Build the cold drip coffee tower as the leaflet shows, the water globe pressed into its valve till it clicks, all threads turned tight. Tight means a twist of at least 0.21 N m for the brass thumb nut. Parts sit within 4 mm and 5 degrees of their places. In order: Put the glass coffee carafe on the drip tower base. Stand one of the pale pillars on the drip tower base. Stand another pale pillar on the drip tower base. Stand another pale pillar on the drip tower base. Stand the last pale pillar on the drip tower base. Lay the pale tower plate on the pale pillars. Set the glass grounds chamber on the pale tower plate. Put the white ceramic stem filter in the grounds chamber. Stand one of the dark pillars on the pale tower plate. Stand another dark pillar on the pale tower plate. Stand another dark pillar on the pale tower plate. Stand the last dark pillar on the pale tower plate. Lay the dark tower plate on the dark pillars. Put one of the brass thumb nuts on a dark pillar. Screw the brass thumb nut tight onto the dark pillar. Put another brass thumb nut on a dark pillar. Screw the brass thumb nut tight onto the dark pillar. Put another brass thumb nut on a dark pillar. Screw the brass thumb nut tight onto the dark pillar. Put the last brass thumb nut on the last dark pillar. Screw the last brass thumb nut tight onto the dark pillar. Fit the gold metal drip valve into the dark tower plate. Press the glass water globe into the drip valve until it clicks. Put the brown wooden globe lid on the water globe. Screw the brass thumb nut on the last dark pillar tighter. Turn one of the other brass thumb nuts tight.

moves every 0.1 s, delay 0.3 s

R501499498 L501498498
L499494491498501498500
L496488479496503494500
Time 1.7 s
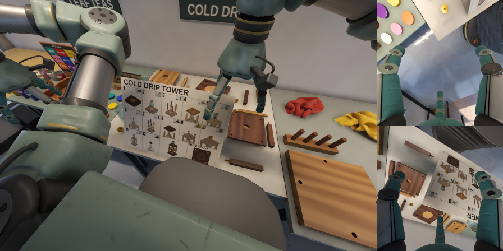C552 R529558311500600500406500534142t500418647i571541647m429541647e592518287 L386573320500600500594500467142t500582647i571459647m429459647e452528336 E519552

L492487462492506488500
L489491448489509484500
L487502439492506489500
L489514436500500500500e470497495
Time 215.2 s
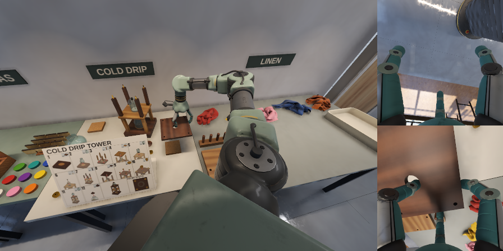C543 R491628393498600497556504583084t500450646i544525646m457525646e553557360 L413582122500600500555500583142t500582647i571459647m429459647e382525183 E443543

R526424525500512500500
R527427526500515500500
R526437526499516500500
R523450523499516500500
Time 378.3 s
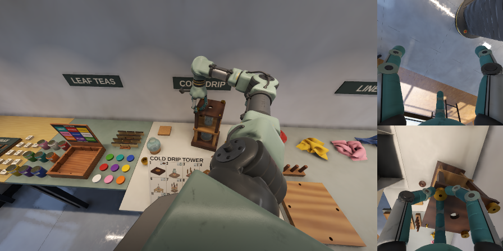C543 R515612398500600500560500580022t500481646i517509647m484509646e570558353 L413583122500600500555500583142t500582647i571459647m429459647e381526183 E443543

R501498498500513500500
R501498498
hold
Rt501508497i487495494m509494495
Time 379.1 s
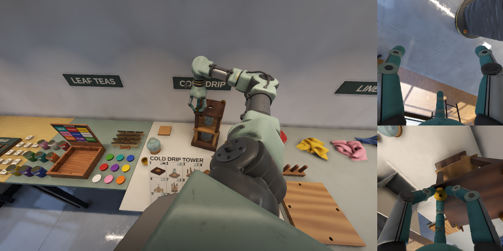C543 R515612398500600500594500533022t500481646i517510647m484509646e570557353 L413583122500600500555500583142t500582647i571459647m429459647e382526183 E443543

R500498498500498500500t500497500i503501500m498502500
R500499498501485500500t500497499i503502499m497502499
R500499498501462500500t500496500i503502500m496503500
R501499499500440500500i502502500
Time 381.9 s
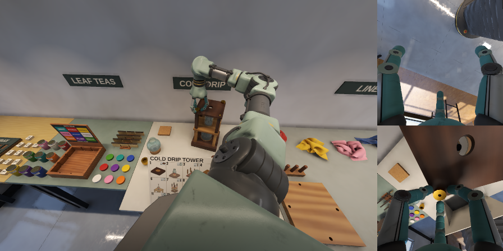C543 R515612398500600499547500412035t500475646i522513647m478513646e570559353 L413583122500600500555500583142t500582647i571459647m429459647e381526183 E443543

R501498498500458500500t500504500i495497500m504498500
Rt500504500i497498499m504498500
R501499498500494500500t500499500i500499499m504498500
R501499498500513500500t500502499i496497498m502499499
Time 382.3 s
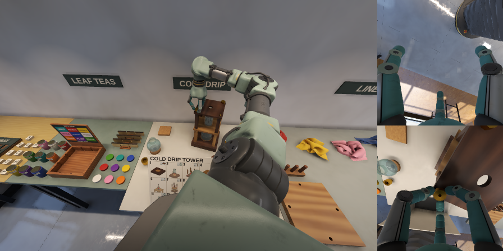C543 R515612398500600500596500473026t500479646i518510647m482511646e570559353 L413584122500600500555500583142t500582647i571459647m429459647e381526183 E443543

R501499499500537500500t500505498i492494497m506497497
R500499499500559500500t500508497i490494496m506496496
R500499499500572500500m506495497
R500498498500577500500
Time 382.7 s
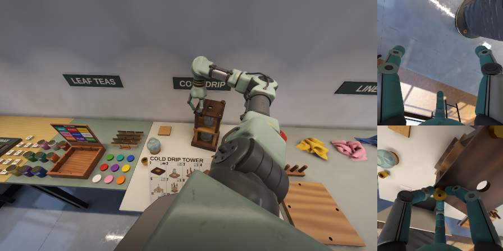C543 R515612398500600500597500476024t500479647i517510647m484510647e570559353 L413584122500600500555500583142t500582647i571459647m429459647e381526183 E443543

R501498498500579500500
R501498498501580500500t500508497i489494495m507494496
R501498499501580500500i488493494m508493495
R501499498500580500500t500509496m509493495
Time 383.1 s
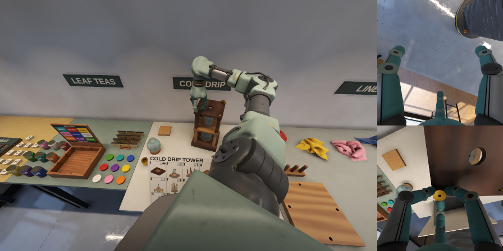C543 R515612398500600499553500415022t500480646i516509647m484510646e569559353 L413584122500600500555500583142t500582647i571459647m429459647e381526183 E443543

R501498499500580500500
R501498499500579500500
R501499499500579500500
R501498498500579500500
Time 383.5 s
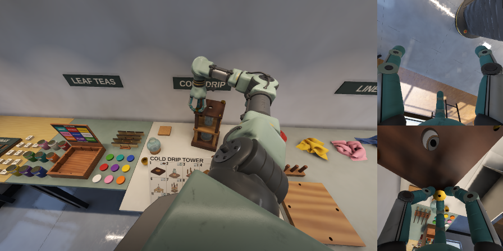C543 R515612398500600500467500406022t500480646i515509647m484510646e570558353 L413584122500600500555500583142t500582647i571459647m429459647e381526183 E443543

R501498498500580500500
R501498498500580500500
R501498498500580500500
R501498498500580500500
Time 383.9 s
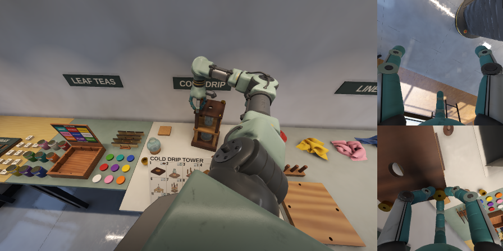C543 R515612398500600500406500465021t500480646i515509647m484510646e570558353 L413584122500600500555500583142t500582647i571459647m429459647e382526183 E443543

R501498498500579500500
R501498498500579500500
R501498498500579500500
R501498498500580500500
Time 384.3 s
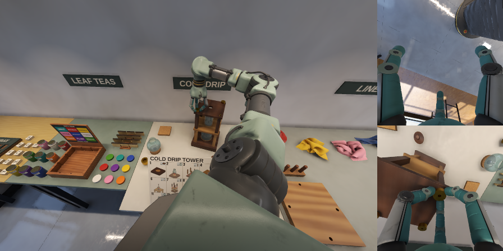C543 R515612398500600500414500551021t500480646i515509647m484510646e570558353 L413583122500600500555500583142t500582647i571459647m429459647e381526183 E443543

R500498498500580500500
R500498498500580500500
R500499498500579500500
R500498498500579500500
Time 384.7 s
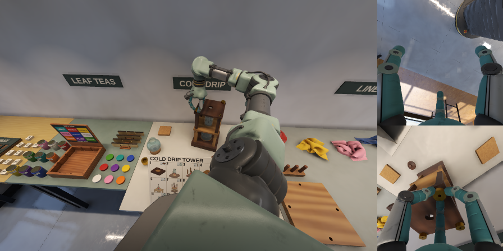C543 R516612398500600500485500599021t500480646i515509647m484510646e570558353 L413583122500600500555500583142t500582647i571459647m429459647e381526183 E443543

R500498498501580500500i490492494m508492495
R500498498501567500500
R500498498500543500500
Rt500508497i491493496m507494497
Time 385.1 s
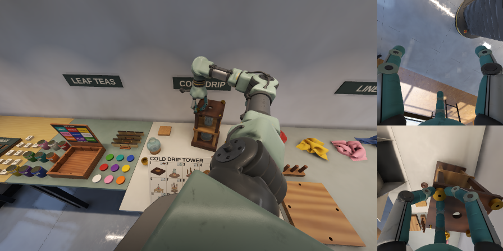C543 R515612398500600499567501574021t500480646i515509647m484510646e570558353 L413583122500600500555500583142t500582647i571459647m429459647e381526183 E443543

R500498498500507500500t500506497i493494496m505495497
hold
Rt500507497i493494496
hold
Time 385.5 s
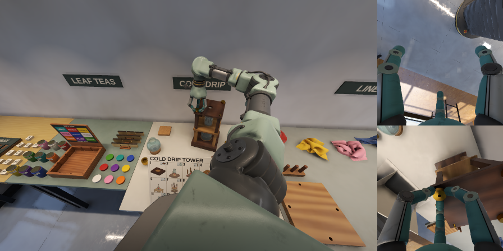C543 R515612398500600500594500535022t500480646i515509647m484509646e570557353 L413583122500600500555500583142t500582647i571459647m429459647e381526183 E443543

Rt500505498i495496497m504496498
R501498498500499500500t500502499i498499499m501499499
R501498498500498500500t500499500i501500500m499500500
R501498498500498500500t500498500i502501500m498501500
R501498499500494500500t500496500i503501500m497501500
R500499499500476500500t500496500i503502500m496502500
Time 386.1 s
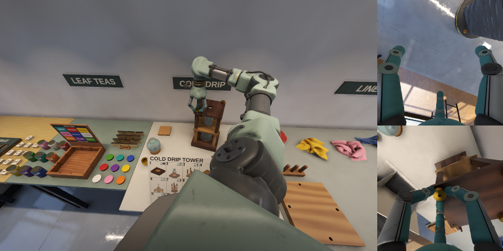C543 R515612398500600500594500535023t500479646i516510647m483510646e570557353 L413583122500600500555500583142t500582647i571459647m429459647e381526183 E443543

R500499499500455500500t500498500i503502500
R500499498500438500500t500499500i504502500
R501498498500431500500
R501498498500428500500i502501500
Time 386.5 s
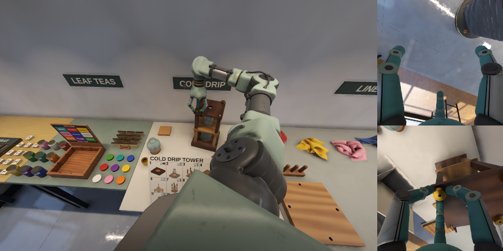C543 R515612398500600500588500548031t500475646i519511647m480511646e570558353 L413584122500600500555500583142t500582647i571459647m429459647e381526183 E443543

R501498499500428500500
R501499499500427500500
R501499499500427500500
R501499498500427500500
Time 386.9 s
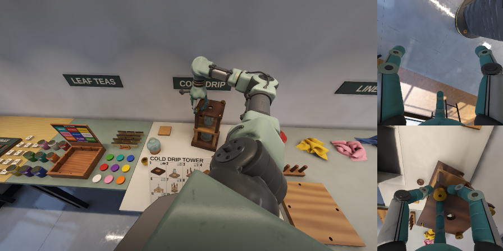C543 R515612398500600500531500595034t500475646i522513647m479512646e570558353 L413584122500600500555500583142t500582647i571459647m429459647e381526183 E443543

R501498498500428500500
R501499498500428500500
R501498499500427500500
R501499499500427500500
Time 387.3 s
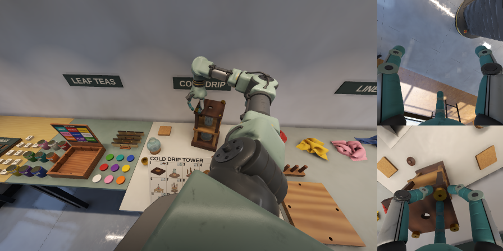C543 R515612398500600500453500588034t500475646i522513647m479512646e570558353 L413584122500600500555500583142t500582647i571459647m429459647e381526183 E443543

R501499499500427500500
R501499498500427500500
R500498498500427500500
R500498498500427500500
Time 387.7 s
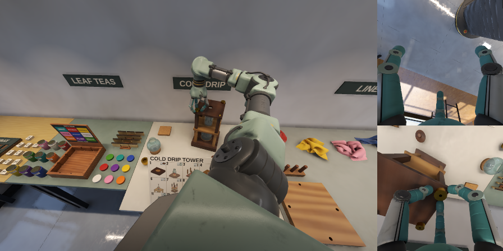C543 R515612398500600500404500526034t500475646i522513647m479512646e570558353 L413584122500600500555500583142t500582647i571459647m429459647e381526183 E443543

R501498498500427500500
R501498499500428500500
R501499499500428500500t500504500i496497499m503498500
R501499498500428500500i495497499m504498500
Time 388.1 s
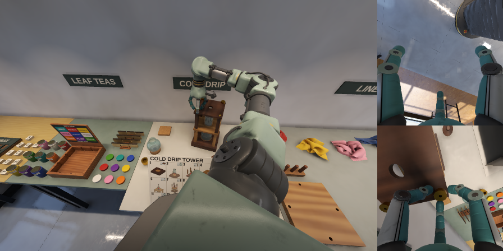C543 R515612398500600500415500448034t500475646i522513647m479512646e570558353 L413584122500600500555500583142t500582647i571459647m429459647e381526183 E443543

R500499498500431500500t500505500
R501499498500450500500t500505500i496498500m504498500
Rt500504500i496498500m504498500
Rt500499500m500501500
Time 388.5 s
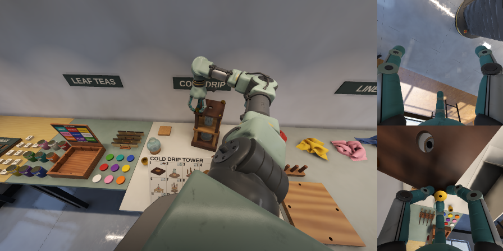C543 R515612398500600500478500402028t500478646i519511646m481511646e569559353 L413584122500600500555500583142t500582647i571459647m429459647e381526183 E443543

R501498498500495500500t500503498i496498498m505498498
R501498498500481500500t500508496i491494495m511495495
R501497499500463501500t500510496i490493494m513494494
R500497499500448501500m512494494
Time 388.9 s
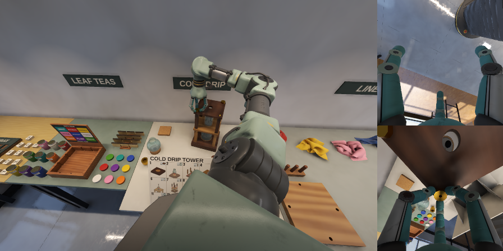C543 R515612398500600500512500401025t500480647i517510647m482510647e570559353 L413584122500600500555500583142t500582647i571459647m429459647e381526183 E443543

R501497498500444500500t500509496i489493494m512494494
R501498498500457500500t500510495i487492493m513493493
Rt500508497i490494495m511495495
R501499498500495500500i490493495
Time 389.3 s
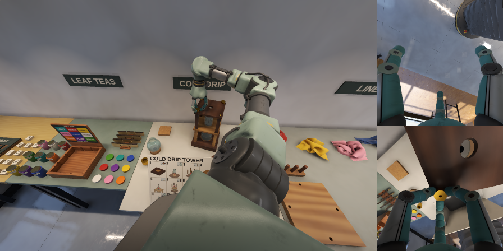C543 R515612398500600500549500413022t500481646i516509646m483509646e570559353 L413583122500600500555500583142t500582647i571459647m429459647e381526183 E443543

R500500498501507500500
R500501498501512500500
R501501498500513500500
R501501498500516500500
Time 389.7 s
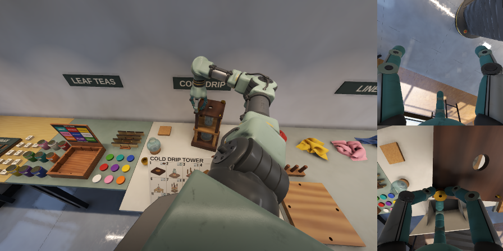C543 R515612398500600499571499429022t500481646i516510646m483509646e569560353 L413584122500600500555500583142t500582647i571459647m429459647e381526183 E443543

R501501498500523500500t500509496i489494494m511494494
R501501498500538500500t500511495i487493493m513493493
R501501498500554500500t500512495i485493492m514492493
R501501498500565500500t500512494i484492491m514491492
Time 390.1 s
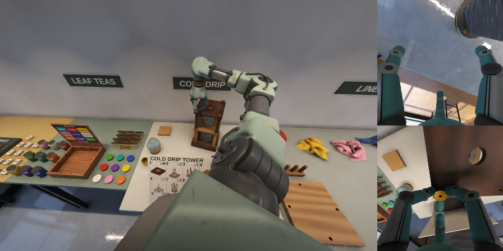C543 R515612398500600500559500419022t500481646i517509646m484510646e569559353 L413584122500600500555500583142t500582647i571459647m429459647e381526184 E443543

R501501498500570500500i484492492
R501501498500572500500
R501500499500572500500
R501500499500573500500
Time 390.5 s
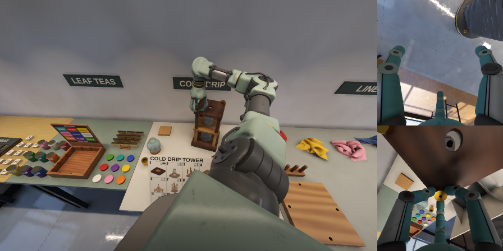C543 R515613398500600500505500400021t500482646i517508646m484510646e570559353 L413584122500600500555500583142t500582647i571459647m429459647e381526184 E443543

R501501499500573500500
R501501498500573500500
R501500498500573500500
R501500498500572500500
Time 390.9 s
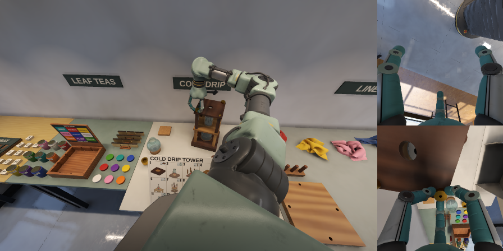C543 R515613398500600500432500427021t500482646i517508646m484509646e570559353 L413584122500600500555500583142t500582647i571459647m429459647e381526184 E443543

R500500499500572501500t500512495i484493492
R500501499500573501500
R501501499500573500500
R501500498500573500500
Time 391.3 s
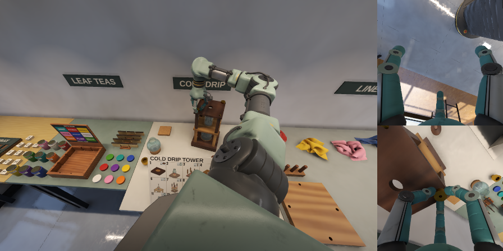C543 R515613398500600500400500498021t500482646i517508646m484509646e570558353 L412584122500600500555500583142t500582647i571459647m429459647e381526184 E443543

R500500498500573500500
R500500498500572500500
R500500499500569500500
R501500499500550500500
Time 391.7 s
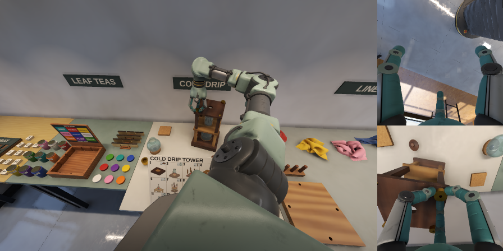C543 R515613398500600500429500571021t500482646i517509646m484509646e570558353 L412584122500600500555500583142t500582647i571459647m429459647e381526184 E443543

R501500499500529500500i483493492m513490493
hold
hold
hold
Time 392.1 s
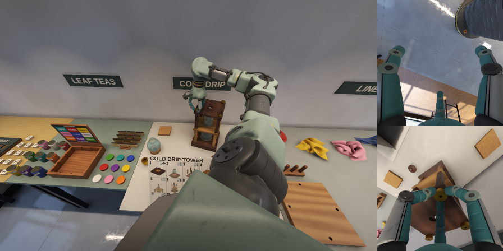C543 R515613398500600500489500599021t500482646i517508646m485510646e570558353 L412584122500600500555500583142t500582647i571459647m429459647e381526184 E443543

hold
R501500499500525500500
R501500499500545500500
R501500499500545500500i482495492m512489493
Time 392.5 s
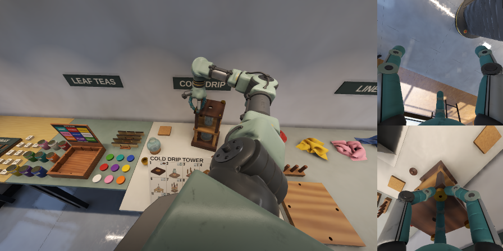C543 R515613398500600500495500600021t500482646i517508646m484510646e570558353 L413584122500600500555500583142t500582647i571459647m429459647e381526184 E443543

hold
Ri482498492m512486492
hold
hold
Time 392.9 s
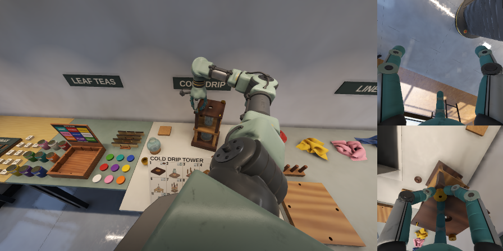C543 R515613398500600500533500594021t500482646i517507645m485511646e570558353 L413584122500600500555500583142t500582647i571459647m429459647e382526184 E443543

hold
R501500499500525500500i481499492m511485492
R501500499500545500500
R501500499500545500500
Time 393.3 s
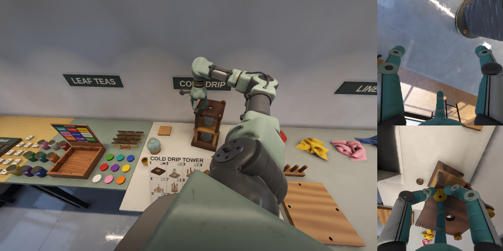C543 R515613398500600500538500592021t500482646i517507645m485511646e570558353 L413584122500600500555500583142t500582647i571459647m429459647e382526183 E443543

hold
Rt501511495i481501492m511483492
hold
Rt501511495i480503492m510482492
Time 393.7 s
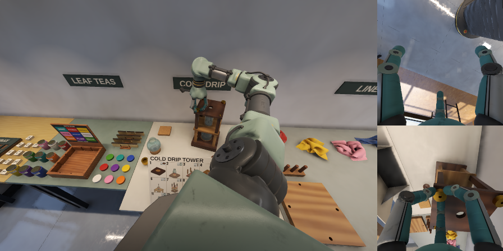C543 R515613398500600500570500572020t500482646i517506645m485511646e570558353 L413584122500600500555500583142t500582647i571459647m429459647e382526183 E443543

hold
R501499498500510500500t501511495i480504492m510481491
R501498498500526500500
R501498498500532500500
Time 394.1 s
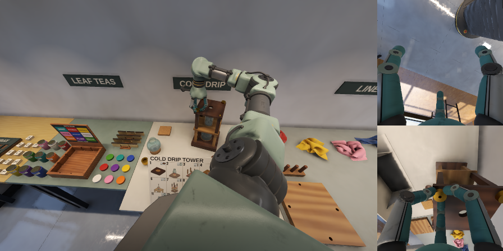C543 R515613398500600500574500567020t500482646i517505645m485512646e570558353 L413584122500600500555500583142t500582647i571459647m429459647e382526183 E443543

R501498498500525500500
hold
hold
hold
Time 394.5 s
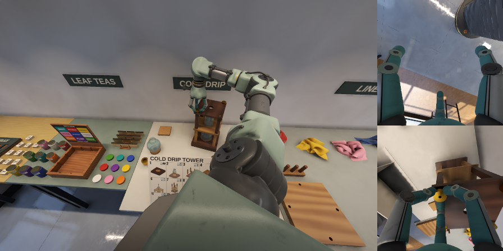C543 R515613398500600499587500548021t500482646i517505645m484512646e570558353 L413584122500600500555500583142t500582647i571459647m429459647e382526183 E443543

hold
R502497498501500500500t501508497i486499495m511488494
R502497498501499500500t500503499i495501498m503495498
R501497498501498500500t500499500i500501500m499500500
R501498498500495500500t500498500i501502500m498500500
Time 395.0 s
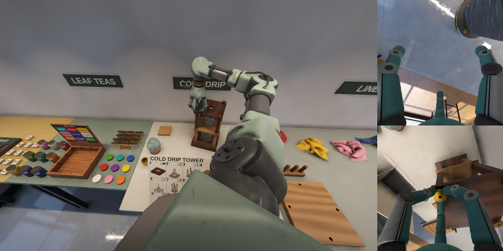C543 R515613398500600499591500542021t500482646i517505645m484512646e570558353 L413583122500600500555500583142t500582647i571459647m429459647e382526183 E443543

R500498498500477500500t500497500i502503500m497501500
R500498498500456500500t500496500i502503500m496501500
R501498499500440500500i502502500m497501500
R501498499500432500500i502501500
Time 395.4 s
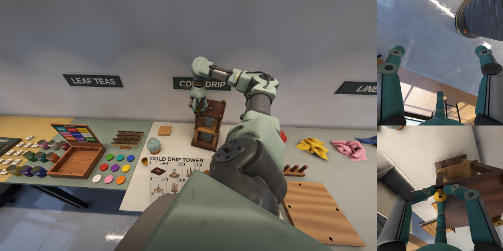C543 R515612398500600500589500545024t500481646i519505646m483513647e570558353 L413583122500600500555500583142t500582647i571459647m429459647e381526183 E443543

R501499499500430500500t500498500i501503500m499499500
R500499498500432500500t500503500i496502501m503496500
R500499498500450500500t500504500
Rm504497500
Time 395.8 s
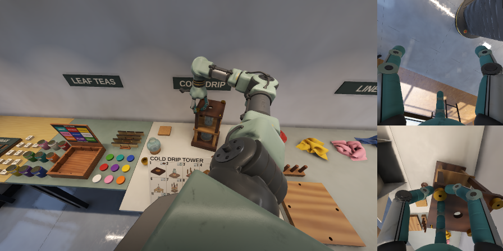C543 R515612398500600500552500585031t500477646i521508646m480514647e570558353 L413584122500600500555500583142t500582647i571459647m429459647e381526183 E443543

Rt500504500i496498500m504497500
Rt500499500i495498500m500499500
Ri498499500
Rt500505498i494496497m508496497
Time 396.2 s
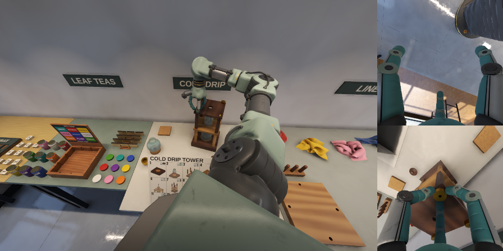C543 R515612398500600500494500600026t500479646i518510647m482511647e570558353 L413584122500600500555500583142t500582647i571459647m429459647e381526183 E443543

Rt500510496i489493493m514493493
Rt500507498i492496496m510495496
Rt500508497i491495495m511494495
R501498499500504500500t500509496i489494494m512493494
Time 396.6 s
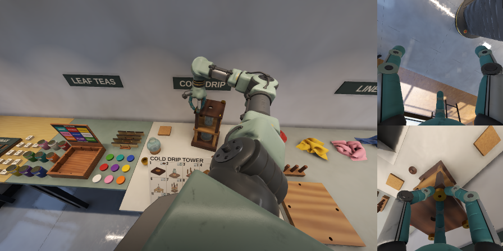C543 R515612398500600500491500600023t500480646i516509647m482510647e570558353 L413584122500600500555500583142t500582647i571459647m429459647e381526183 E443543

R501499499500518500500i488494494m513493493
R501499499500534500500t500509496
R501499498500547500500
R501499498500551500500i487497494m511491494
R501499498500539500500t500509496i484499493m511488493
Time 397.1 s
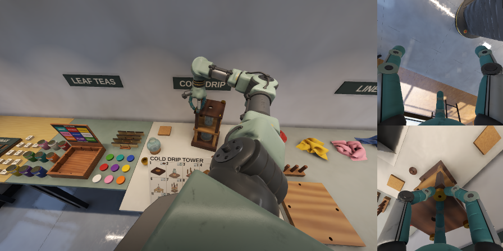C543 R515612398500600500497500600022t500481646i516508646m483510646e570558353 L413584122500600500555500583142t500582647i571459647m429459647e381526183 E443543

Rt500510495i481500492m511485492
Rt500512495i479501491m511481491
Ri478502491m511479491
Rm511478491
